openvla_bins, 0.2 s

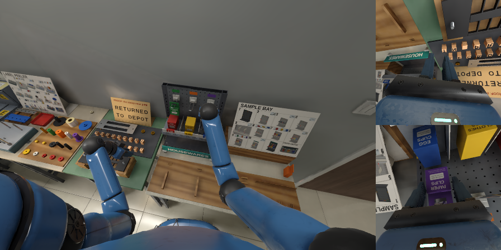R 117 -60 808, 14 -3 99, -98 -17 13, 66. L -325 151 786, 26 31 92, -80 -46 38, 24. Base. Camera 925, 0 -62 -78

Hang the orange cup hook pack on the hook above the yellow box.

127 131 124 128 128 128 180 128 128 128 128 128 128 65 128 128 128
